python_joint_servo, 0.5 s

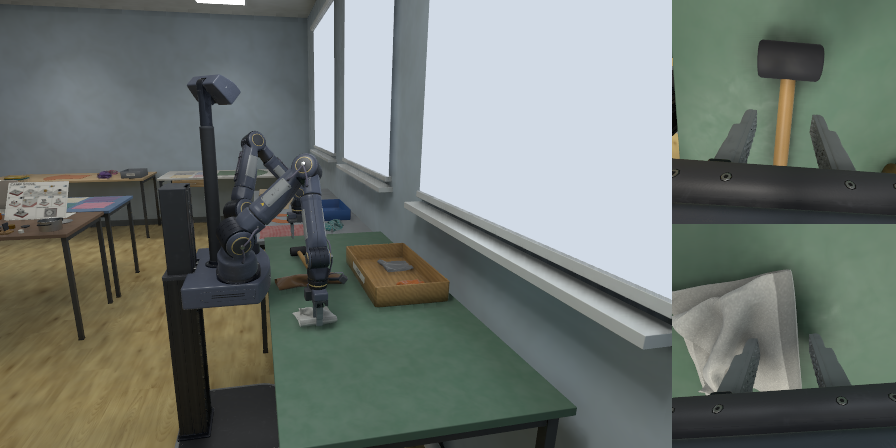R joints -20 53 -63 125 -114 -33 -88, 326 -325 26, -1 5 -100, 5 -100 -5, 47. L joints 38 16 11 119 -33 41 -87, 337 381 122, 0 0 -100, 99 11 0, 51. Torso joints 596. Base. Camera 144 -1588 688, 19 95 -25, 98 -19 0
right.servo_j([-0.356, 0.927, -1.094, 2.176, -1.993, -0.577, -1.541])
right.gripper.move(0.047)
left.servo_j([0.665, 0.278, 0.189, 2.068, -0.571, 0.714, -1.526])
left.gripper.move(0.051)
torso.move(0.596)
base.move(0.000, 0.000, 0.000)

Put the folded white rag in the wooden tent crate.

right.servo_j([-0.327, 0.935, -1.053, 2.178, -1.947, -0.538, -1.580])
